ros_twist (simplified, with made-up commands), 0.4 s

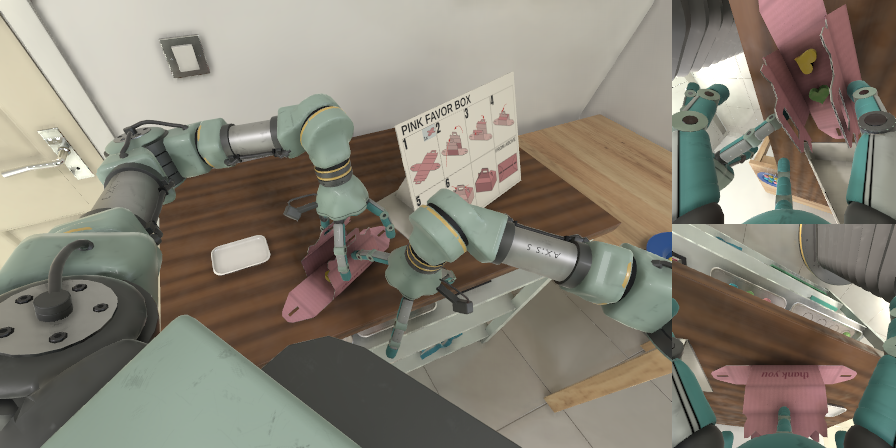R 390 99 61, 3 14 -99, -76 64 7, 142, tips 0 -108 127, 95 55 129, -95 55 129. L 410 209 118, -6 -32 -94, 17 93 -33, 138, tips 0 82 146, 65 -37 147, -64 -37 147. Base. Head 33 49. Camera 92 45 591, 55 36 -75, 54 -84 0

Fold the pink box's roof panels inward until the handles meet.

right_twist: {linear: {x: 0.000, y: 0.000, z: 0.000}, angular: {x: 0.00, y: 0.00, z: 0.00}}
right_gripper: {position: 0.142}
right_thumb: {thumb_x: 0.000, thumb_y: 0.000, thumb_z: 0.000}
right_index: {index_x: 0.000, index_y: 0.000, index_z: 0.000}
right_middle: {middle_x: -0.003, middle_y: 0.000, middle_z: 0.000}
left_twist: {linear: {x: 0.002, y: 0.009, z: -0.024}, angular: {x: 0.27, y: -0.05, z: 0.00}}
left_gripper: {position: 0.121}
left_thumb: {thumb_x: 0.000, thumb_y: -0.010, thumb_z: 0.005}
left_index: {index_x: -0.012, index_y: 0.006, index_z: 0.002}
left_middle: {middle_x: 0.011, middle_y: 0.007, middle_z: 0.002}
cmd_vel: {linear: {x: 0.000, y: 0.000}, angular: {z: 0.000}}
head: {pan: 0.00, tilt: 0.00}
